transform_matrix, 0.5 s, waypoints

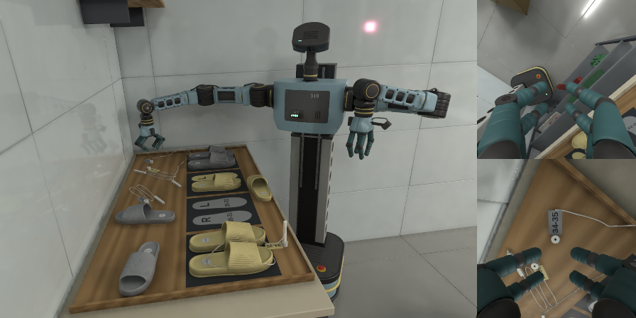R 325 -719 77, 0 0 -100, -91 42 0, 34, tips 19 -26 110, 19 25 110, -19 25 110, -19 -25 110. L 397 244 200, 0 0 -100, 94 -35 0, 26, tips 19 21 131, 19 -21 131, -19 -21 131, -19 21 131. Base. Camera 1519 259 599, -86 -36 -37, -38 92 -3
right matrix: -0.422 -0.906 -0.002 0.325 -0.906 0.422 -0.002 -0.719 0.003 0.001 -1.000 0.077; gripper: 0.034; thumb: 0.019 -0.026 0.110; index: 0.019 0.025 0.110; middle: -0.019 0.025 0.110; ring: -0.019 -0.025 0.110
left matrix: 0.348 0.938 0.001 0.397 0.938 -0.348 0.001 0.244 0.002 0.001 -1.000 0.200; gripper: 0.026; thumb: 0.019 0.021 0.131; index: 0.019 -0.021 0.131; middle: -0.019 -0.021 0.131; ring: -0.019 0.021 0.131
base: 0.000 0.000 0.000

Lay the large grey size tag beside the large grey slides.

right matrix: -0.422 -0.907 0.003 0.325 -0.907 0.422 -0.002 -0.722 0.001 -0.003 -1.000 0.001; thumb: 0.019 -0.025 0.110
left matrix: 0.348 0.938 0.001 0.397 0.938 -0.348 0.001 0.243 0.002 0.001 -1.000 0.200; thumb: 0.019 0.022 0.131; index: 0.019 -0.022 0.131
